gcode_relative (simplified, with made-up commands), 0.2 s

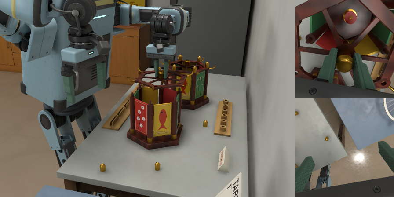R 412 -381 371, 0 0 -100, 0 -100 0, 110. L 372 103 258, 2 0 -100, -98 -21 -2, 27. Base. Camera 939 -935 690, -47 78 -42, 85 52 0

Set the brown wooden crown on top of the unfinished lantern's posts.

T2 G91 G1 X3.3 Y-34.3 Z-11.6 A0.0 B0.0 C0.0 S0.3
